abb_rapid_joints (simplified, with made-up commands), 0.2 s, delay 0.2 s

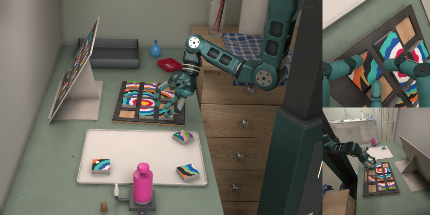R joints -25 -5 109 36 -109 32, 330 224 46, 33 43 -84, 94 -19 27, 40, tips 0 -32 152, 19 11 149, -27 16 152. Torso joints 780. Base. Camera -825 1038 850, 71 -50 -50, -55 -83 5
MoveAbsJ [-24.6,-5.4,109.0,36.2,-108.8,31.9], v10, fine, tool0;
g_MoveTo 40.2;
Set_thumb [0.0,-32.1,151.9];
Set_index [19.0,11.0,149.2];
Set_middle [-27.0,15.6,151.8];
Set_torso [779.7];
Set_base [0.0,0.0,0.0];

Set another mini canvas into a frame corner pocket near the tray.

MoveAbsJ [-24.6,-5.4,109.8,36.2,-109.4,32.5], v20, fine, tool0;
g_MoveTo 77.0;
Set_thumb [0.0,-50.2,152.9];
Set_index [43.8,25.4,152.4];
Set_middle [-44.1,25.6,152.7];
Set_base [0.1,0.0,0.0];
